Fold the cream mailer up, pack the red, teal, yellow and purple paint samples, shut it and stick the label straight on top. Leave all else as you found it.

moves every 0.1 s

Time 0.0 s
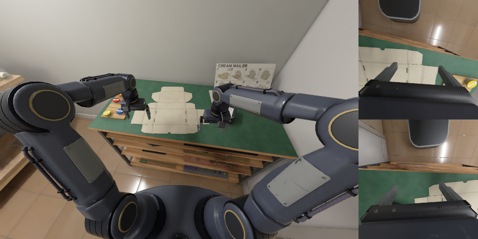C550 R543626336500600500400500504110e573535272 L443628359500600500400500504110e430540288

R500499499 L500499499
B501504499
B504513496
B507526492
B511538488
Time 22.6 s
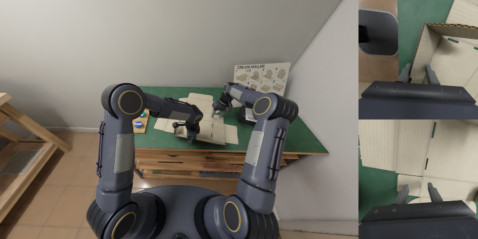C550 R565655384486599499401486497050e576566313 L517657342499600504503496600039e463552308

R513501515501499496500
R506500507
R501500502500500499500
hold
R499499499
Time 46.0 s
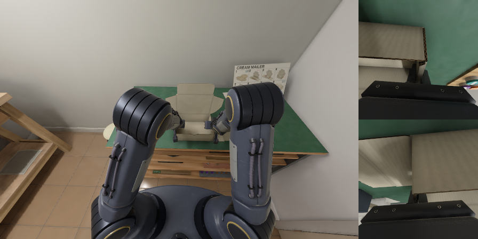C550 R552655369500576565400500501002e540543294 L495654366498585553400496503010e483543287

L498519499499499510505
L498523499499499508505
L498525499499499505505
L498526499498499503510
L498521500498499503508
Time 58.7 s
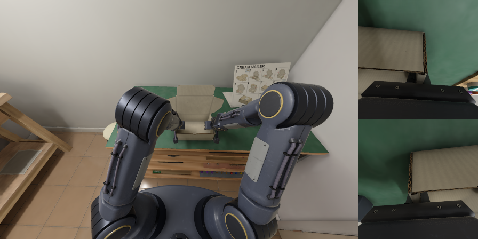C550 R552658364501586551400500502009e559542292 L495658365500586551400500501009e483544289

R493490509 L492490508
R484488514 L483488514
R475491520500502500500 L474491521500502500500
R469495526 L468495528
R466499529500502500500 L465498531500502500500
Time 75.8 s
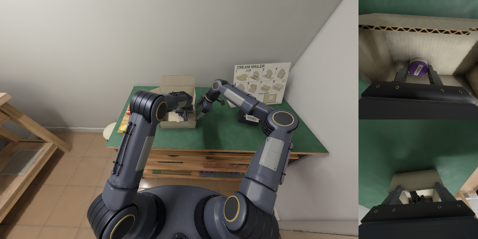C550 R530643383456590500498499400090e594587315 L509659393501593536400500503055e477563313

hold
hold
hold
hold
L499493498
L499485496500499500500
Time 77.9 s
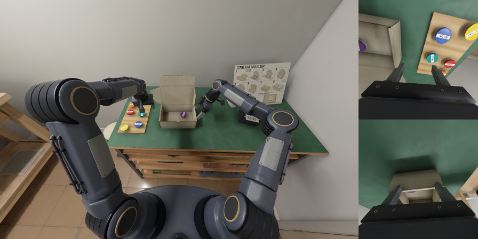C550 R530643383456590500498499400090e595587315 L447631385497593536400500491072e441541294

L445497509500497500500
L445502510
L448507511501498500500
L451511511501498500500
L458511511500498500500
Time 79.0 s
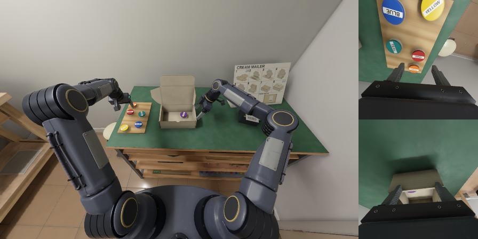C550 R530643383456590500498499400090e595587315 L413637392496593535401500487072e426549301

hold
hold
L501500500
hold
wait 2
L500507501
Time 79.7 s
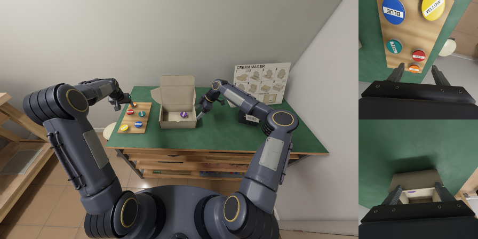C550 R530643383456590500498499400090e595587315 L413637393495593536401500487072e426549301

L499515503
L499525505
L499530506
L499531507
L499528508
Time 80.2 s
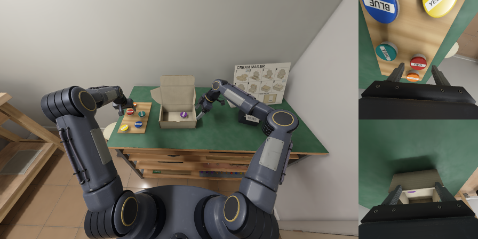C550 R530643383456590500498499400090e595587315 L413651396495593535401500487072e426556307

L500522506
L499515504
L500507502
hold
hold
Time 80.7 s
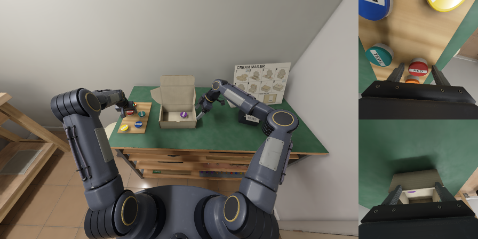C550 R530643383456590500498499400090e595587315 L412657398495593535401500487072e425560311

L500499500500499500460
L500499500500499500460
L501499499500500500460
hold
hold
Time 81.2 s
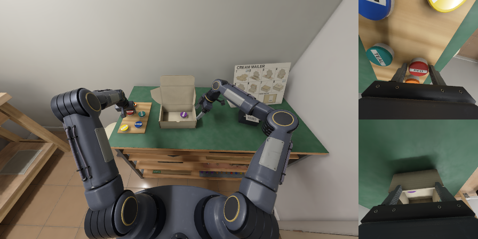C550 R530643383456590500498499400090e595587315 L413657398495593535401500486051e426560311

L500500500500500500460
L500500500500500500490
L500500499500500500490
L500500499500500500490
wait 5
L500491498
L501480495500501500500
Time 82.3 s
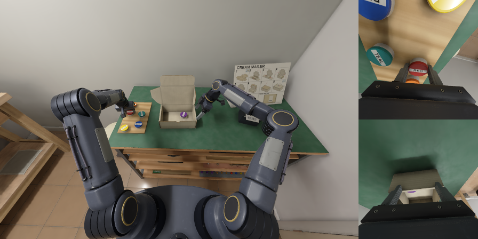C550 R530643383456590500498499400090e595587315 L412656397495593535401500486048e426559311

L503467493501502500500
L507460490500503500500
L516461488500503500500
L527467487500503500500
L537474485
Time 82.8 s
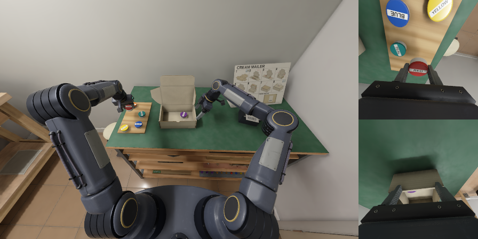C550 R530643383456590500498499400090e595587315 L419638392497593536400500491048e428549301

L545479484500502500500
L550485484500503500500
L552491485499503500500
L553497486499503500500
L554501488500503500500
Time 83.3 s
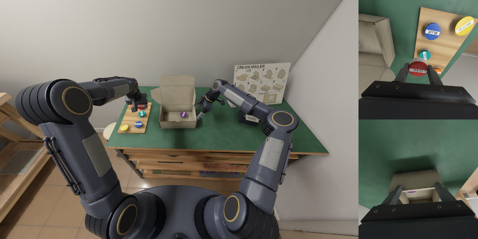C550 R530643383456590500498499400090e595587315 L445631384498593536400500495048e437541294

L555503490500503500500
L554505494
L551507502500501500500
L550508510
L548510517500501499500
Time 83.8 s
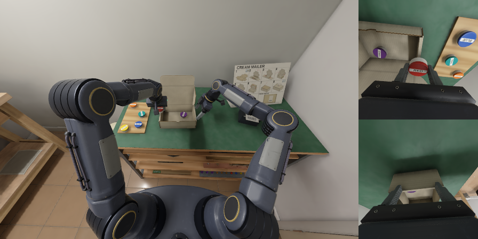C550 R530643383456590500498499400090e595587315 L473634384499593536400499498048e451542297

L544512521
L535517520
L524523516
L513530512
L505534509
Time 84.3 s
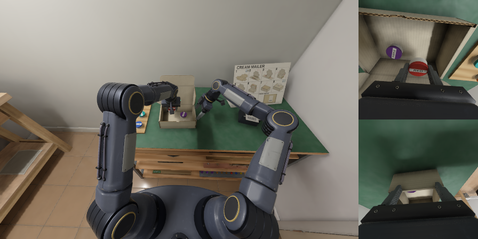C550 R530643383456590500498499400090e594587315 L489645393500594535400500499048e463552308

L500532506
L499528503
L499520501
L499514499500500501517
L499506499
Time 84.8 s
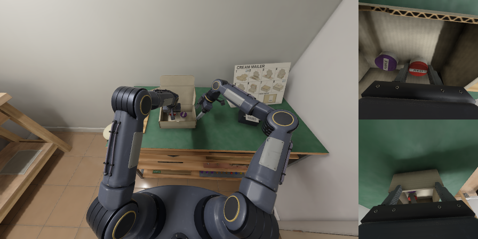C550 R530643383456590500498499400090e595587315 L489658395499593536400500499048e466559314

L500502499
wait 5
L499499500
hold
hold
hold
L499494498
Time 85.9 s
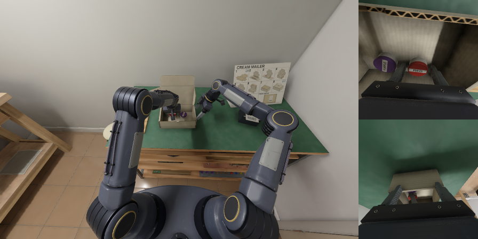C550 R530643383456590500498499400090e594587315 L489659395499593536400499499065e466559314

L499487496
L499476493
L498467491
L495463488
L489463486500500500507
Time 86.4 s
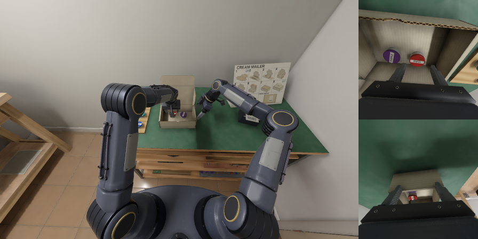C550 R530643383456590500498499400090e594587315 L488646391499593536400500499065e463551307

L479470483
L469477480
L459483481
L454488484
L449490489500500500500
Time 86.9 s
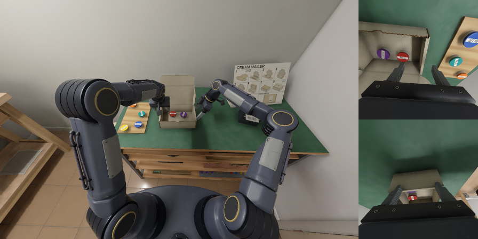C550 R530643383456590500498499400090e594587315 L474635383499593536400500499072e450541296

L449491495
L448493499
L449496502
L452503508
L456511513
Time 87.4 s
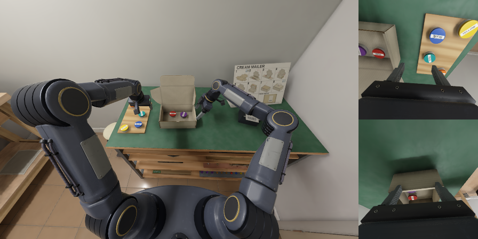C550 R530643383456590500498499400090e595587315 L444632383499593536400500499072e436541293

L468514513
L479511510
L491506505
hold
L500499500
hold
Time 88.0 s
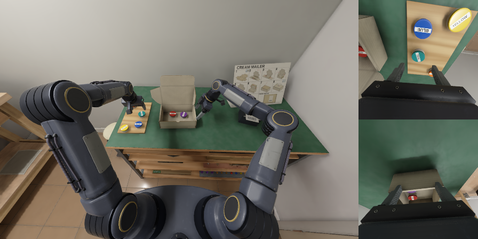C550 R530643383456590500498499400090e595587315 L434637387499593536400500499072e433545297

L500501500
L500507501
L500515503
L500524506
L501530508
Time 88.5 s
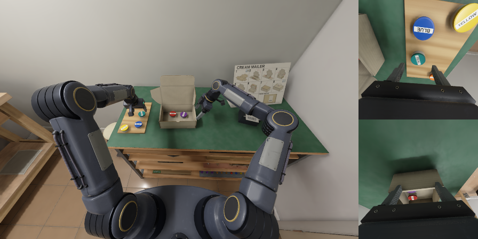C550 R530643383456590500498499400090e595587315 L435645389499593536400500499072e433547301

L501531508
L500528508
L500521506
L500515504
L500507502
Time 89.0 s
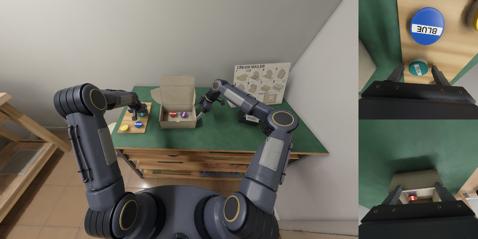C550 R530643383456590500498499400090e595587315 L435656393499593536400500499072e434554309

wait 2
L500499500500500500460
L500499500500500500460
L500500499500500500460
L501500499500500500460
L500499499500500500460
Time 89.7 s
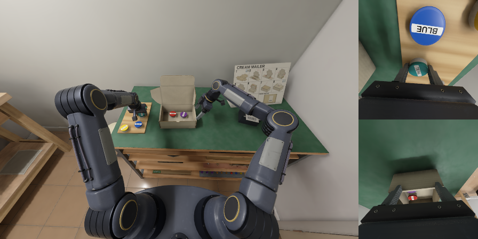C550 R530643383456590500498499400090e595587315 L435657393499593536400500499049e434555309

L500499500500500500490
L500499500500500500490
L500499500500500500490
L500499499
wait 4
L500490498
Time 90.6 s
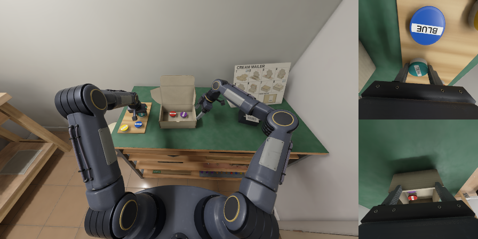C550 R530643383456590500498499400090e595587315 L435657393499593536400500499048e434555309

L500479497
L501466495
L501459493
L503457490
L508459487
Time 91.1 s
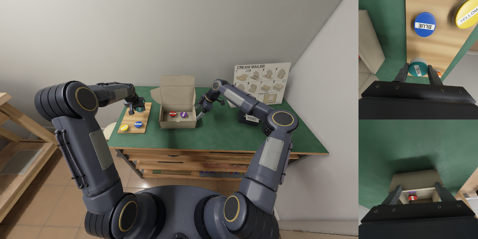C550 R530643383456590500498499400090e595587315 L435640390499593536400500499048e433547300

L521470482
L535482477
L546493481
L552500487
L554505492
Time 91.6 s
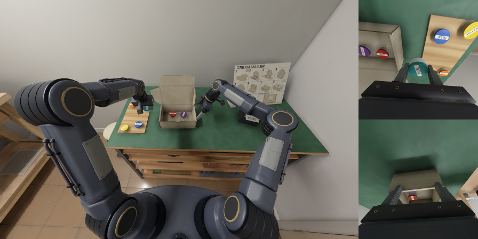C550 R530643383456590500498499400090e595587315 L451631382499593536400500499048e440540292

L556506494
L554506495
L556506496
L556506496
L555506496
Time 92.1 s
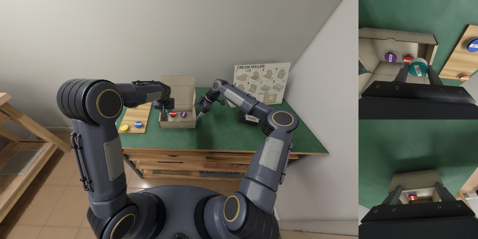C550 R530643383456590500498499400090e594587315 L480634379499593536400499499048e456541295

L554507497
L550509498
L541515499
L529521501
L516529504
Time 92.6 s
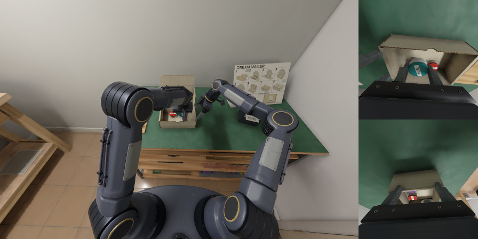C550 R529643383456590500498499400090e594587315 L506642378499593536400499499048e472547299

L506533505
L500532504
L499528503
L499521502
L499513500500500500517
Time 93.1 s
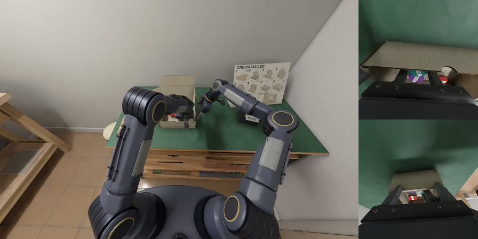C550 R530643383456590500498499400090e594587315 L508657380499593536400500499048e478554306

L500506499
hold
hold
hold
hold
